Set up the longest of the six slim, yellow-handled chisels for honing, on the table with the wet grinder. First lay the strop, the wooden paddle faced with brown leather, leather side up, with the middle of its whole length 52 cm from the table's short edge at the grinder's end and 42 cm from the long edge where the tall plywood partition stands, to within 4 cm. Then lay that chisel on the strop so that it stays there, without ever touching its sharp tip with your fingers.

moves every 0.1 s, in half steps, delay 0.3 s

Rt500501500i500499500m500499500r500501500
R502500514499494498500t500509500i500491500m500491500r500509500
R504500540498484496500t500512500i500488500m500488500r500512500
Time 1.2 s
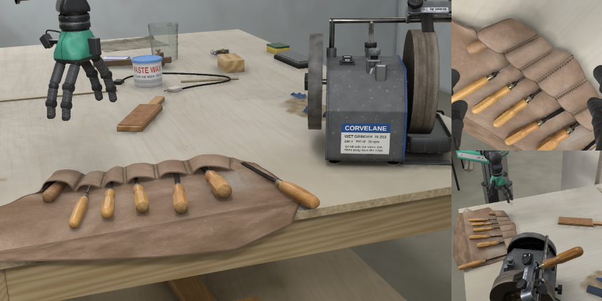C518 R425577571500600500546500589126t518426647i518574647m482574647r482426647e402516561

R506500569498472494500t500511500i500489500m500489500r500511500
R509500592497462493500t500507499i500491499m500491499r500509499
R511500602498456490500t500506500i500496500m500496500r500504500
R510498605498456490500i500496500m500496500r500504500
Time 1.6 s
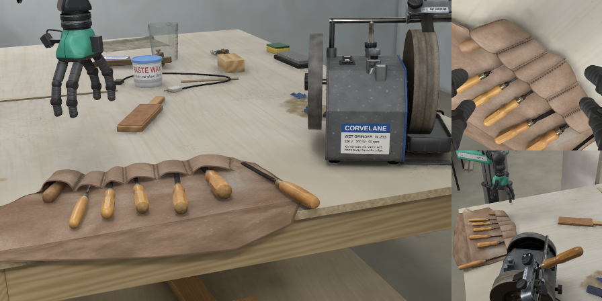C518 R426577582503600499531500595106t518439647i518561647m482561647r482439647e401516569

R510498605500456489500t500504502i500485501m500485501r500515501
R510498605501456491500t500499500i500498500m500498500r500502500
R510498605502456490500t500506500i500490500m500490500r500510500
R510498605502456490500t500500499i500506499m500506499r500494499
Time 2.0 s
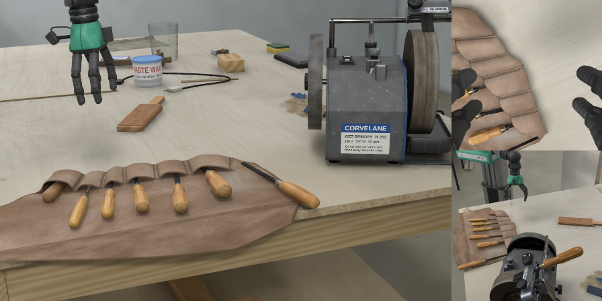C518 R428577603511599499502500600093t518444647i518553647m482553647r482447647e400516589

R509496603502456490500
R511496604505456491500
R511496604505456491500
R510496605505456491500
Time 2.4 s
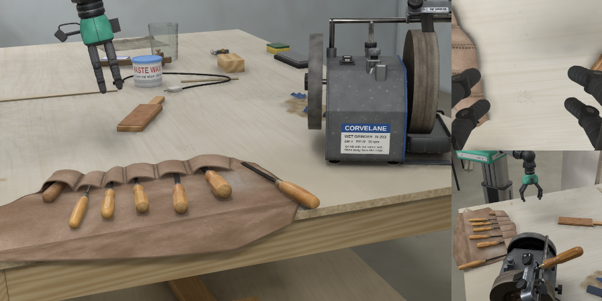C518 R430576626517598505468501595091t518445647i518552647m482552647r482448647e400516607

R511494602508456492500i500501500m500501500r500499500
R511494602508456492500
R511494602508456492500
R510494605508454494500
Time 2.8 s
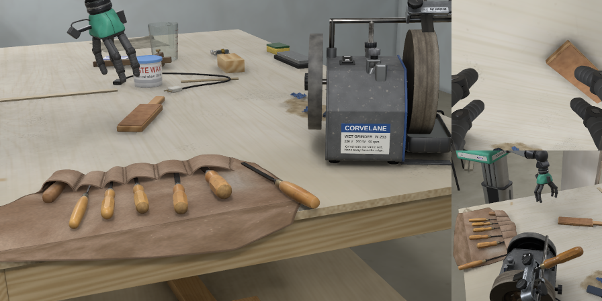C518 R432575649520597515439500579095t518445647i518555647m482555647r482445647e402516623

R513494603508456494500
R513492603508456494500
R511492604511456495500
R511492602512456497500
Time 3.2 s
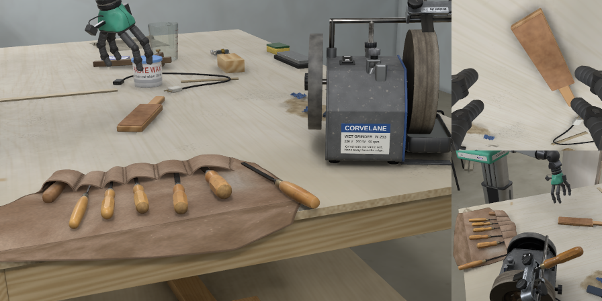C518 R435574672517595527416500554095t518445647i518555647m482555647r482445647e406516638

R511494589510462498500
R509494572507470497500
R504496544504480498500
R501498517
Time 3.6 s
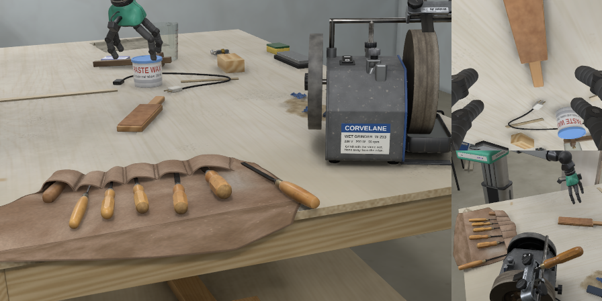C518 R437572695509592538403500524095t518445647i518555647m482555647r482445647e414516653

R501498502
hold
hold
R500504500
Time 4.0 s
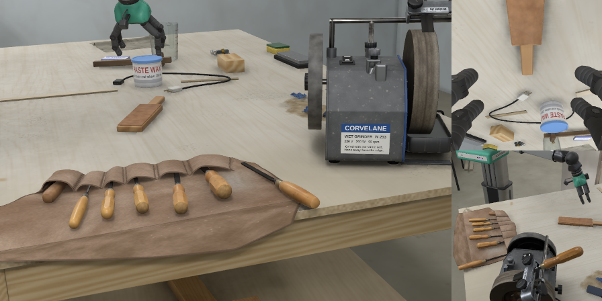C518 R437572701506591540401500515095t518445647i518555647m482555647r482445647e416516658

R500514500e501514497
R500528500e501528497
R500540500e500538500
R500550500e502542504
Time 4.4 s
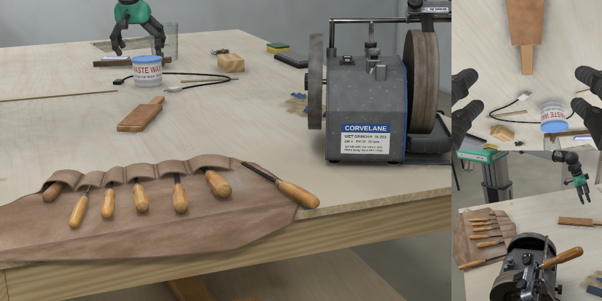C518 R437573701506591540401500516095t518445647i518555647m482555647r482445647e416517658

R500556500e502544506
R500556500e502544506
R500554500e501544502
R500552500e500542500
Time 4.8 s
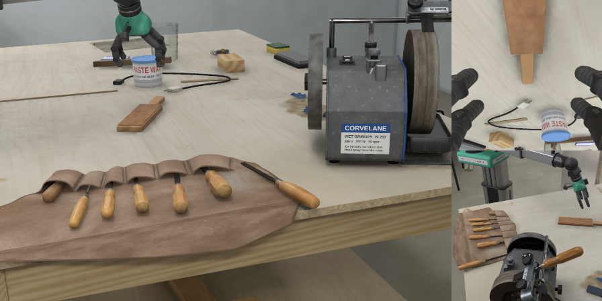C518 R437583701506592539401500516095t518445647i518555647m482555647r482445647e416526658

R500552500e502542499
R500554500e502544499
R500552500e502542499
R500552500e502542499
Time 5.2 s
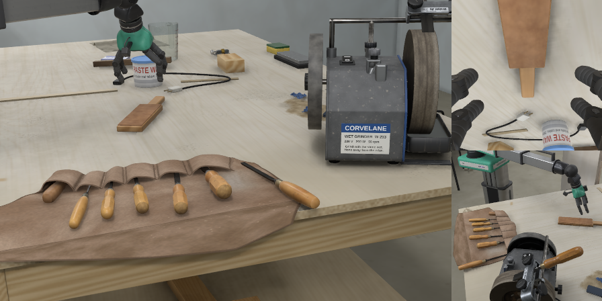C518 R437593701506592539401500516095t518445647i518555647m482555647r482445647e416536659

R500552500e500544500
R500548500e501544497
R500538500e499542492
R500522500e499526494
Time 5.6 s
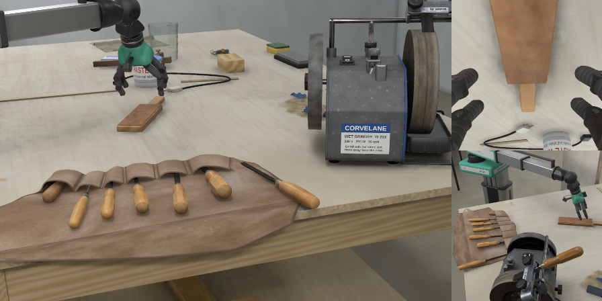C518 R437603701506592539401500516095t518445647i518555647m482555647r482445647e416546659

R500506500
hold
hold
hold
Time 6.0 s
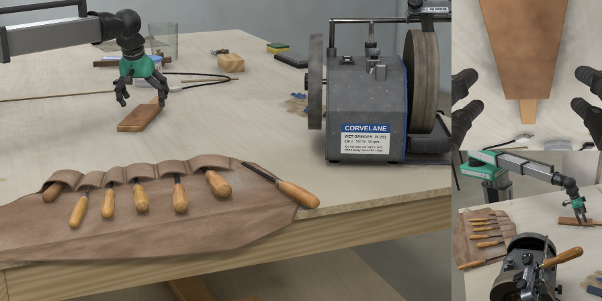C518 R437608701506591540401500516095t518445647i518555647m482555647r482445647e416552658

hold
R500510500e501510497
R500524500e501524497
R500536500e501536497
R500534500e499536498
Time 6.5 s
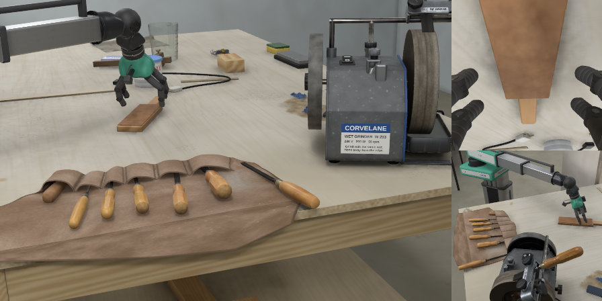C518 R437609701506591540401500516095t518445647i518555647m482555647r482445647e416552658

R500524500e499524498
hold
R500500500
hold
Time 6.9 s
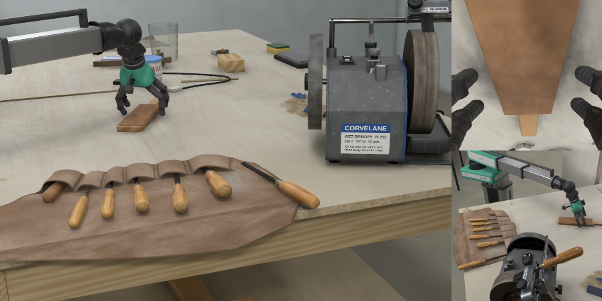C518 R437615701506591540401500516095t518445647i518555647m482555647r482445647e416559658

hold
Rt500504500i500496500m500497500r500503500
Rt500505500i500495500m500495500r500505500
Ri500495500m500495500r500505500
Ri500495500m500495500r500505500
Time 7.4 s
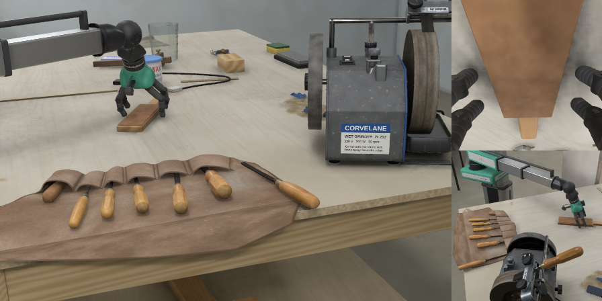C518 R437615701506591540401500516094t518445647i518555647m482555647r482445647e416559658

Rt500501500i500495500m500495500r500505500
Rt500502500i500495500m500495500r500505500
Rt500503500i500495500m500495500r500505500
Rt500504500i500495500m500495500r500505500
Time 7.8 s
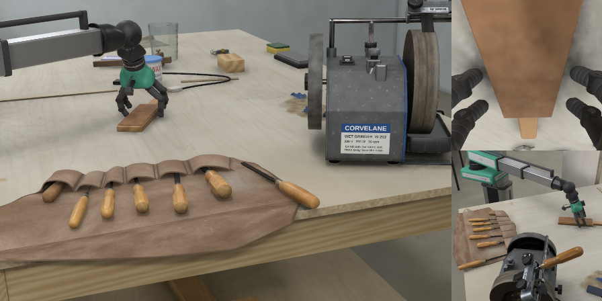C518 R437615701506591540401500516084t518449647i518549646m482549647r482451647e416559658

Rt500504500i500495500m500495500r500505500
Rt500503500i500495500m500495500r500505500
Rt500503500i500495500m500495500r500505500
Rt500504500i500495500m500495500r500505500
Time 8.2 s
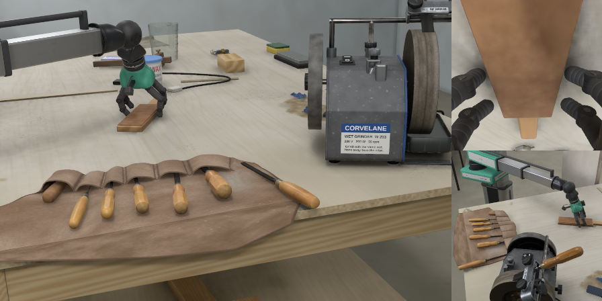C518 R437615701506591540401500516074t518454647i518544646m482543647r482457646e416559658

Rt500505500i500495500m500495500r500505500
Rt500501500i500500501m500495500r500505500
Rt500499500m500495500r500500501
Rt500503500i500495500r500504500
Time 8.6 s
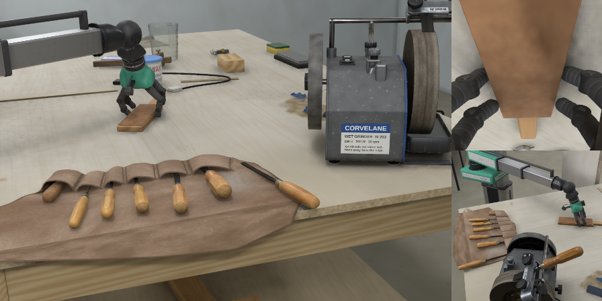C518 R437615701506591540401500516068t518457647i518541646m482537647r482462647e416559658

Rt500513498i500483497m500486497r500516497
Rt500521496i500472493m500476493r500528492
Rt500523495i500467492m500471491r500531491
Ri500468492m500470491
Rt500522496
hold
R500500500500500500500
hold
R500490500e500490500
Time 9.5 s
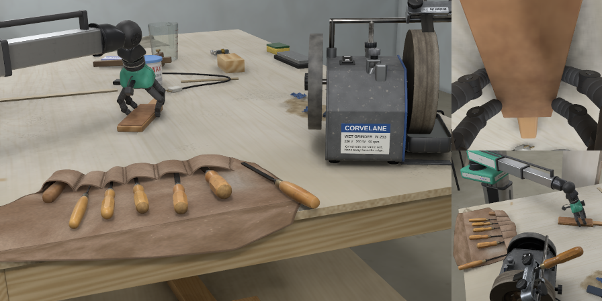C518 R437615701506591541401500516064t518459646i518539646m482534646r482465647e416559658

R500474500e501474502
R500460500e500462500
R500456500e500458500
R500462500e500464500
R500478500e500478500
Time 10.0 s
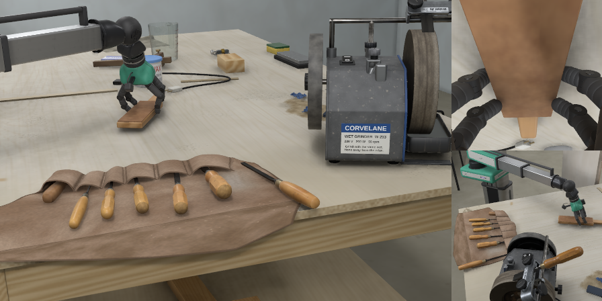C518 R437610701506591541401500516064t518459646i518539646m482534646r482465647e416554658

hold
hold
hold
hold
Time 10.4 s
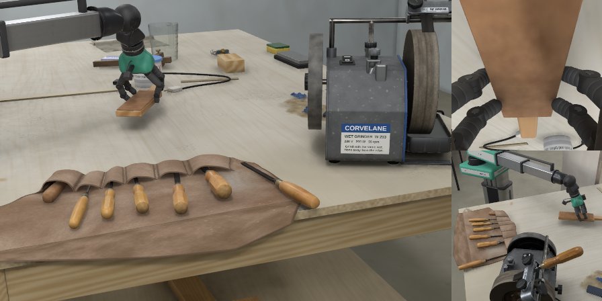C518 R437605701506591540401500516064t518459646i518539646m482534646r482465647e416549658

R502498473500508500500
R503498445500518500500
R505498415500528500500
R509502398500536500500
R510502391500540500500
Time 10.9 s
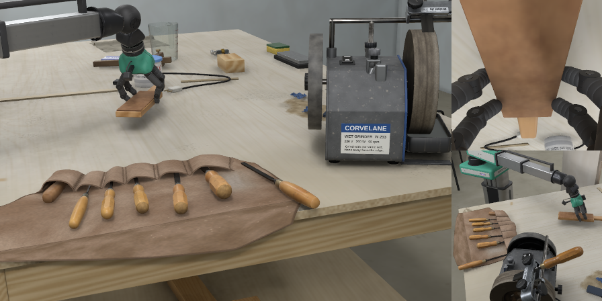C518 R438605697508591540402500520064t518459646i518539646m482534646r482465647e415549652

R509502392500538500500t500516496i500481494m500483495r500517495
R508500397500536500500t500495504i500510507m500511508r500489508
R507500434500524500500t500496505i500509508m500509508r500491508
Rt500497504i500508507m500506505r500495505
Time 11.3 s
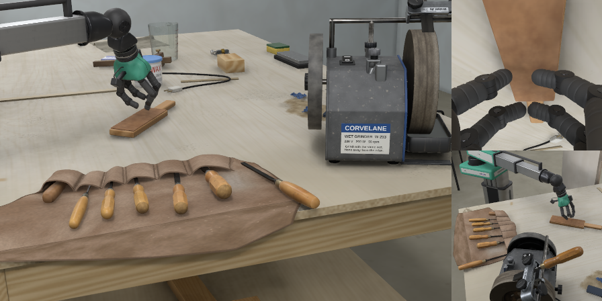C518 R440605675518591537411500545012t518481642i518509639m482506638r482493639e410549633

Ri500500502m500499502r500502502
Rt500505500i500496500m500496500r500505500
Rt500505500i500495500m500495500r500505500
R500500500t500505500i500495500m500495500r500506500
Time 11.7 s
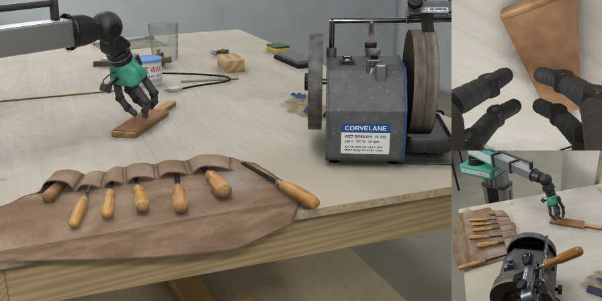C518 R441605663523591534418499558018t518481647i518515646m482514646r482486647e408549626

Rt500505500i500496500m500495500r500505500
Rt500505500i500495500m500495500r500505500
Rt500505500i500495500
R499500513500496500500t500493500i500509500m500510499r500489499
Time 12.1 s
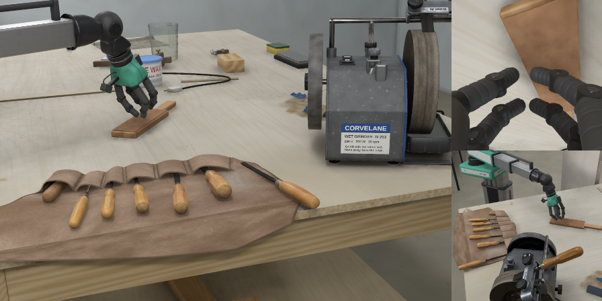C518 R441605663523591534418499557007t518487647i518510646m482508647r482492647e408549626

R500500541500484500500t500483500i500519500m500519499r500481499
R501500565500476500500t500476500i500527500m500526500r500474499
R502500571500474500500t500474500i500528500m500528500r500472500
R499500570500474500500t500474500i500528500m500528500r500472500
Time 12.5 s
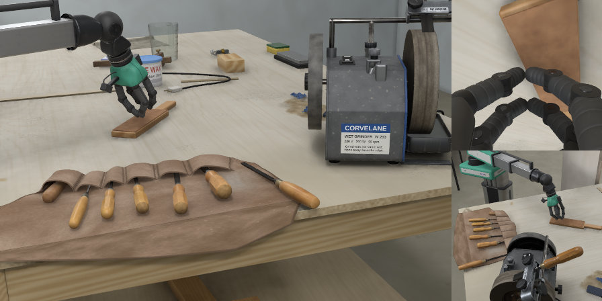C518 R441605666522591535416499555008t518487647i518511647m482511646r482489647e409549629

R500500572500474500500t500478500i500524500m500524500r500476500
R500500556500478500500
R501500528
R500500504500498500500
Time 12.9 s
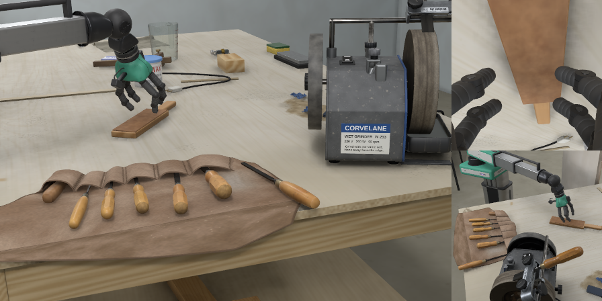C518 R441605681515591538407500537075t518454647i518544647m482544647r482456647e414549642

hold
R500500500r500499500
R500504500
R500516500e498516501
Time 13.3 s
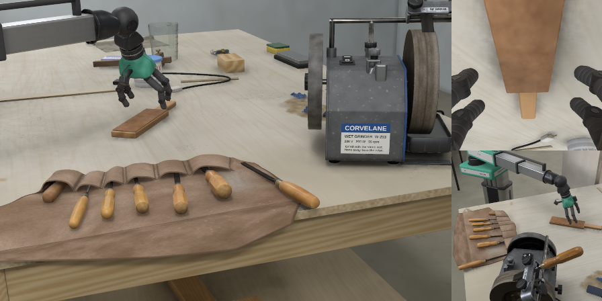C518 R441605687512591539405500531095t518445647i518555647m482555647r482445647e416549645

R500532500e498532501
R500542500e501540502
R500542500e500542500
R500532500e500532500
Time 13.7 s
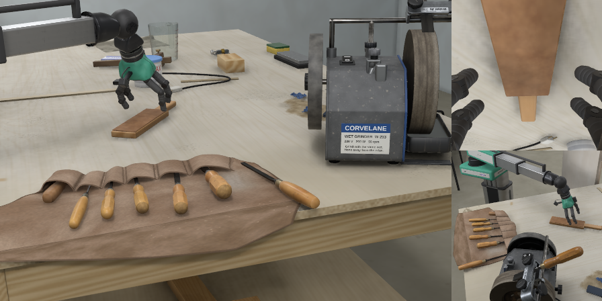C518 R441609687512591539405500531095t518445647i518555647m482555647r482445647e416553645

hold
hold
hold
hold
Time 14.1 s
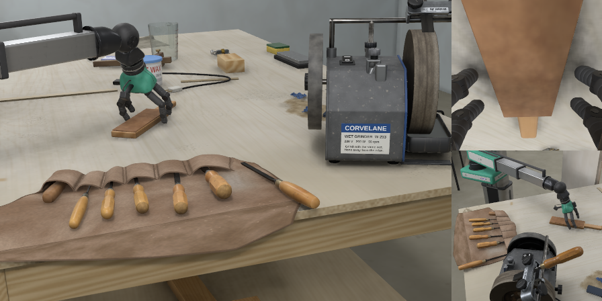C518 R441615687512591539405500531095t518445647i518555647m482555647r482445647e416559645

Rt500504500i500497500m500497500r500503500
Rt500505500i500496500m500496500r500504500
Ri500496500r500504500
Ri500496500m500496500r500504500
Rt500501500i500496500m500496500r500504500
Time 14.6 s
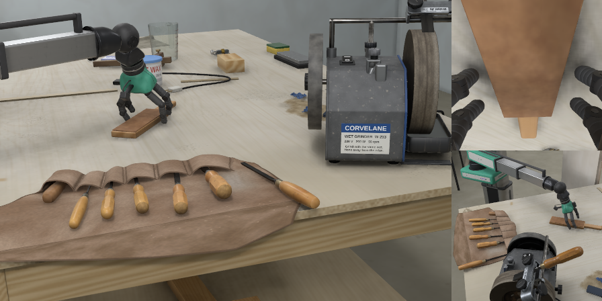C518 R441615687512591539405500531090t518448647i518554647m482553647r482447647e416559645

Rt500502500i500496500m500496500r500504500
Rt500503500i500495500m500496500r500504500
Rt500503500i500495500m500496500r500504500
Rt500503500i500495500m500496500r500504500
Rt500503500i500495500m500496500r500505500
Rt500503500i500495500m500495500r500505500
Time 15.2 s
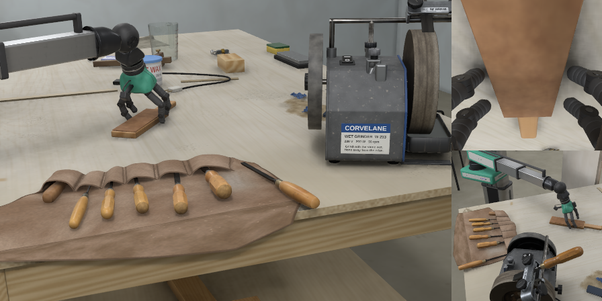C518 R441615687512591539405500531078t518452647i518546647m482546647r482454647e415559645

Rt500503500i500495500m500495500r500505500
Rt500504500i500495500m500495500r500505500
Rt500504500i500500499m500495500r500505500
Rt500505500i500501500m500495500r500505500
Rt500499500m500495500r500505500
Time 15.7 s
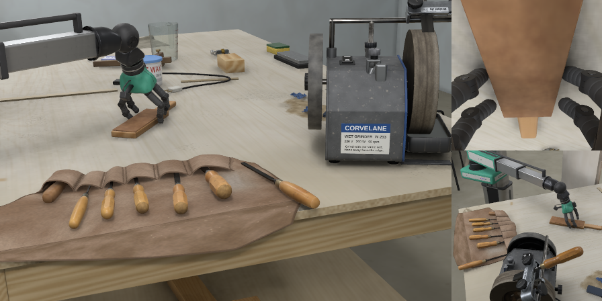C518 R441615687512591539405500531070t518456647i518542647m482540647r482460647e415559645

Rm500499500r500501500
Rt500509499i500487499m500489498r500511498
Rt500518497i500475496m500477494r500523494
Rt500524495i500467492m500470491r500531491
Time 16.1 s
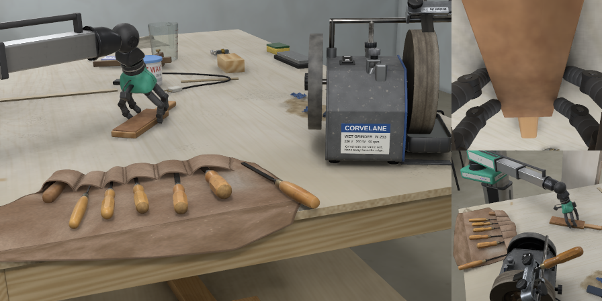C518 R441615687512591539405500531067t518458647i518541647m482535647r482465647e416559645

Rm500469490
Rr500531490
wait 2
R500496500
R500482500e501482502
R500466500e501466502
R500456500e500458500
R500458500e498458501
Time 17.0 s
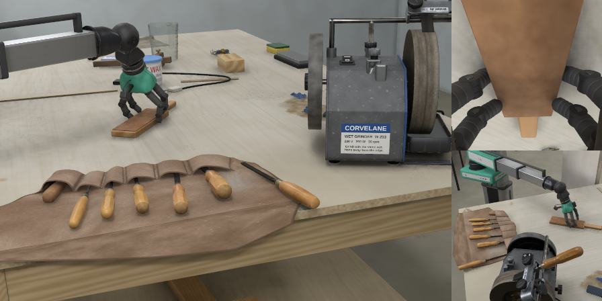C518 R441614687512591539405500531064t518460647i518540647m482535647r482465647e415558645

R500470500e498472501
hold
hold
R500502474500508500500
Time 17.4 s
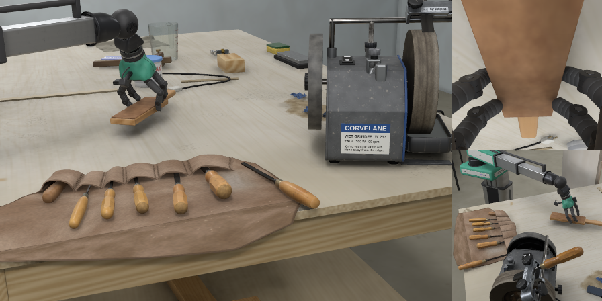C518 R441605687512591539405500531064t518460647i518540647m482535647r482465647e416549645

R501500445500518500500
R502498419500528500500
R504498403500536500500
R506498396500538500500
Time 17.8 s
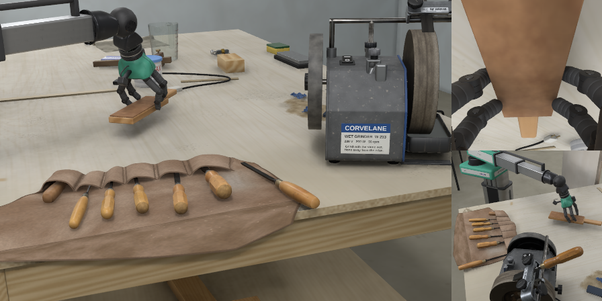C518 R441605681515591538407500537064t518460647i518540647m482535647r482465647e414549640

R504500396500538500500
R506502396500538500500
R505500398498538501500
R503500414498532501500
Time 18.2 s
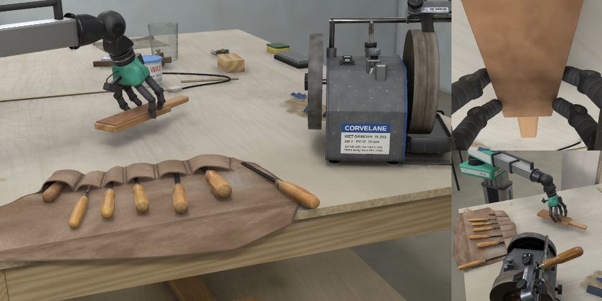C518 R443605659525591533421499561064t518460647i518540647m482535647r482465647e408549622

R502500438500522500500
R501500467500512500500
hold
R500502500
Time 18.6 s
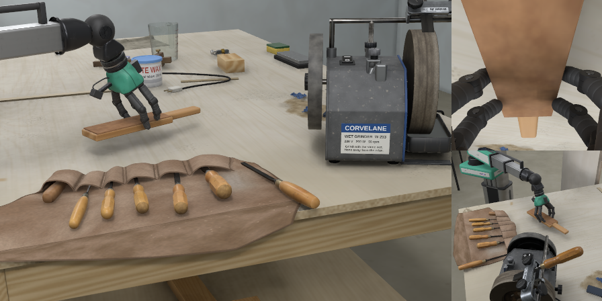C518 R444605640532591526437499578064t518460647i518540647m482535647r482465647e405549609

hold
hold
R498510501e498514501
R498528501e498528501
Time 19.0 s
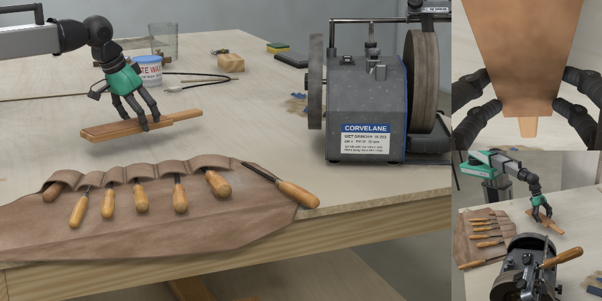C518 R444605639532591525439499579064t518460647i518540647m482535647r482465647e405549608

R500542500e500540500
R500544500e500544500
R500536500e500538500
R500520500e500522500
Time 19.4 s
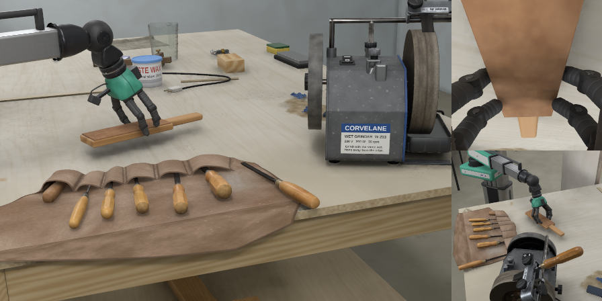C518 R444610639532591525439499579064t518460647i518540647m482535647r482465647e404554608

R500506500e500508500
Re500502500
hold
hold
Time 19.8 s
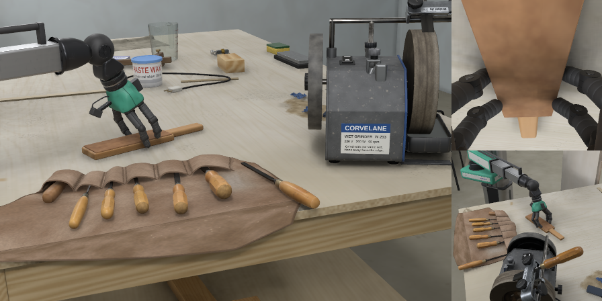C518 R444615639532591526439500579064t518460646i518540647m482535647r482465646e404559608

R500500500500500500500
hold
hold
hold
R500498500
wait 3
R500502500t500520496i500471493m500472492r500528492
Rt500509499i500487499m500487498r500513498
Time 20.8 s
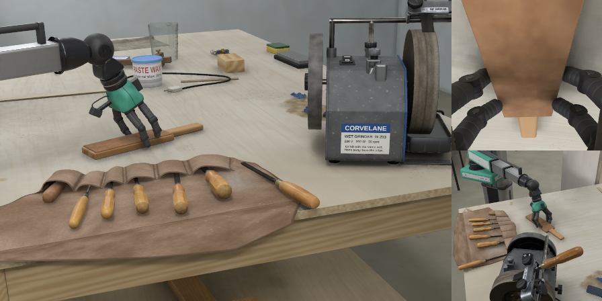C518 R444615639532591526439500579064t518460646i518540647m482535647r482465646e404559608

Rt500499500i500501500m500501500r500499500
Rt500498500i500502500m500502500r500498500
Rt500497500i500502500m500504500r500496500
Rt500497500i500503500m500505500r500495500
Rt500492500i500508500m500513500r500486500
Rt500495500i500507500m500511500r500489500
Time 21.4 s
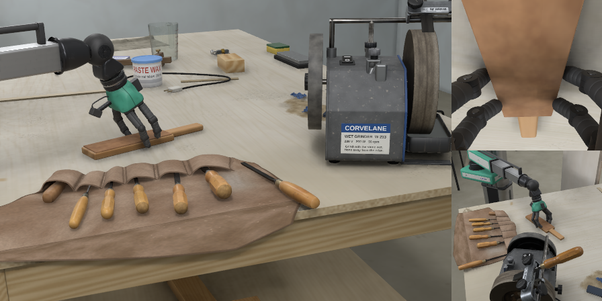C518 R444615639532591526439500579069t518457647i518543647m482536647r482464646e404559608

Rm500507500
Ri500500499r500498500
Ri500499500
hold
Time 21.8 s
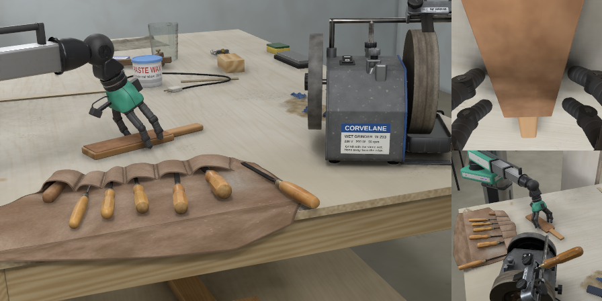C518 R444615639532591526439500579082t518452647i518549646m482548647r482452647e404559608

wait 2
R500494500e499494498
R500478500e499478498
R500462500e497464499
R500454500e497456499
R500458500e499458498
R500470500e499470498
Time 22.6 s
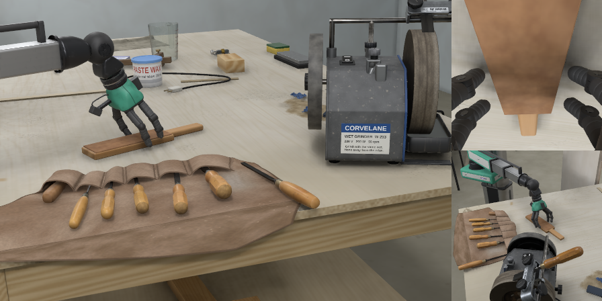C518 R444612639532591526439500579081t518452647i518548647m482548647r482452647e404555608

hold
hold
R503502497500502500500t500501500m500499500r500501500
R516498480501510497500t500509500i500491500m500491500r500509500
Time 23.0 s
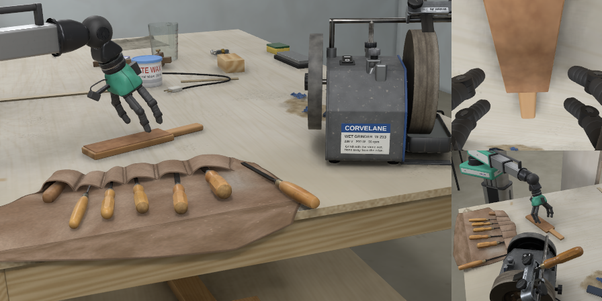C518 R444604639532591526439500579081t518452647i518548647m482548647r482452647e404548608

R532496463503520497500t500512500i500488500m500488500r500512500
R549494442504530494500t500510500i500488500m500488500r500512500
R563492428506538493500t500506500m500494500r500506500
R567492422506542493500t500506499i500491499m500491499r500509499
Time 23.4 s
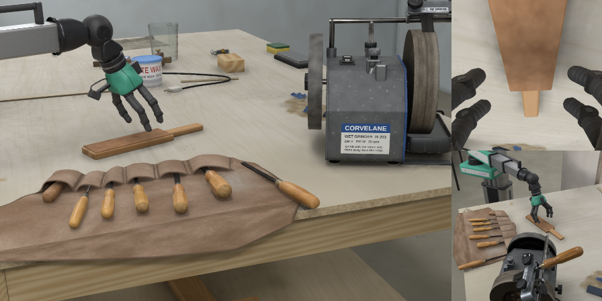C518 R446604636535591524443500582072t518457647i518544647m482543647r482456647e406549605

R568492424503542492500t500503500i500497500m500497500r500503500
R568492424503542492500t500505499i500493499m500493499r500507499
R569494423501542493500t500513498i500482496m500482496r500518496
R568494424500542496500t500503500i500494499m500494499r500505499
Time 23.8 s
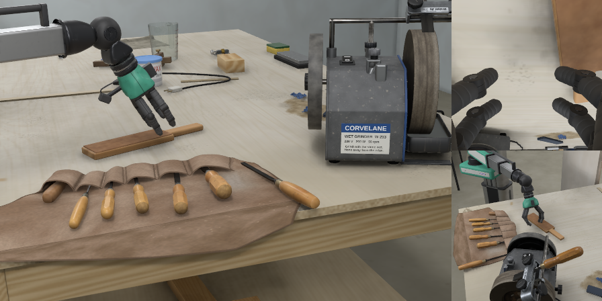C518 R460603620545588516469498595050t518467646i518533646m482532646r482467646e413549595

R568496424500544496500t500497501i500505501m500505501r500495501
R569498423501542497500
R569500423502542499500
R569502423501542502500
